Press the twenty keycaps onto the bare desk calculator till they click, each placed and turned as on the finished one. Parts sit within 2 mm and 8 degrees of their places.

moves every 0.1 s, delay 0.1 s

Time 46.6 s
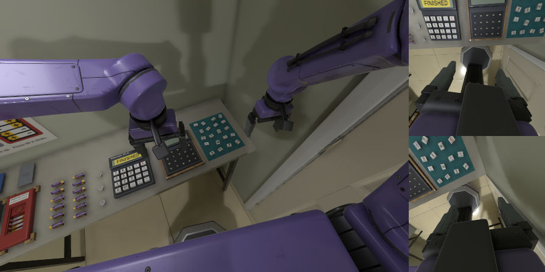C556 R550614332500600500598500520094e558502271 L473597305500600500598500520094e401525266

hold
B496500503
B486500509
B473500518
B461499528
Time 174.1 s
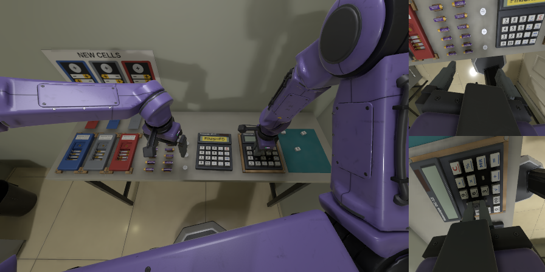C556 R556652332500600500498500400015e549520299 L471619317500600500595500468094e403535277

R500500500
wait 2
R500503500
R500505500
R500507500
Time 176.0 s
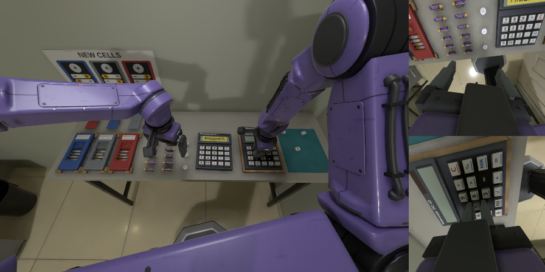C556 R556655333501600500498500400025e549522302 L471619317500600500595500468094e404535277

hold
R500497499
R500491500
R503485502
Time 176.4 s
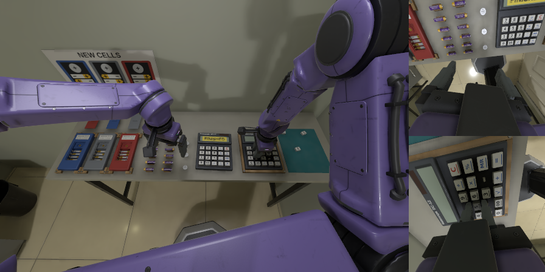C556 R556655332500600500498500400023e550522301 L471619317500600500595500468094e403535277

R509482507500501500500
R520485516500502500500
R534491527500504500500
R546497535499505500500
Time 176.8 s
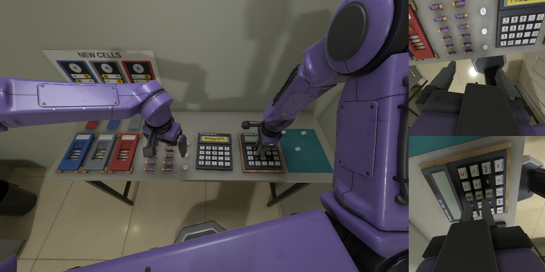C556 R560649336500600501497501400023e551519299 L471619317500600500595500468094e404536277

R552500540499506500500
R554501541500506499500
R554500541501506499500
R551505538501505499500
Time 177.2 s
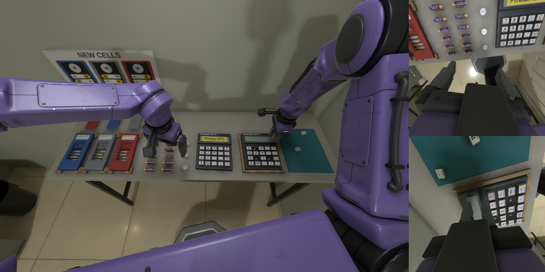C556 R578649349500600500490499401023e559524304 L471619317500600500595500468094e403535277

R547516536500505500500
R539523530500504500500
R529523522500503500500
R517518513501502499500
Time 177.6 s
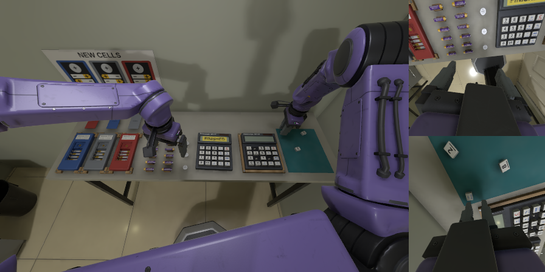C556 R594654361500600499484499401023e568535311 L471619317500600500595500468094e403535277

R507513506
R501509501
R500506500
hold
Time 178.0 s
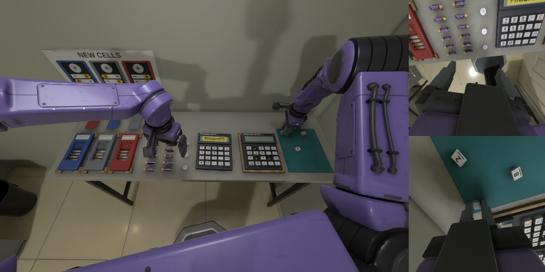C556 R597659364500600500483500401023e571541314 L471619317500600500595500468094e404536277

R500502501
hold
R499500500
hold
